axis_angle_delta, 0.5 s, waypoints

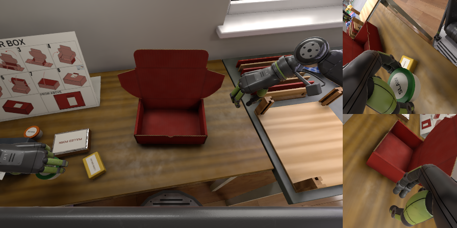R 434 -251 944, -1 0 -100, 4 100 0, 21, tips 15 28 124, 24 64 125, 7 65 125, -10 40 66, -21 39 60. L 226 363 901, 18 0 -98, -1 100 -1, 55, tips 15 -10 124, 24 -80 125, 6 -79 125, -10 -42 56, -22 -41 51. Base. Head 0 57. Camera 90 1 1408, 54 0 -84, 0 -100 0

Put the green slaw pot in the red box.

right position: 0.0 0.0 0.0; gripper: 2.1; thumb: 0.0 0.0 0.0; index: 0.0 -0.1 0.0; middle: 0.0 0.0 0.1; ring: 0.0 0.0 0.0; little: 0.0 0.0 0.0
left position: 5.9 -8.0 2.6; rotation: 0.00 0.01 1.00 11.3; gripper: 4.0; thumb: 0.0 -0.9 -0.1; index: -0.1 0.5 -0.1; middle: 0.0 0.5 -0.1; ring: 0.0 0.0 0.0; little: 0.1 0.0 0.0
base: 0.0 0.0 0.0
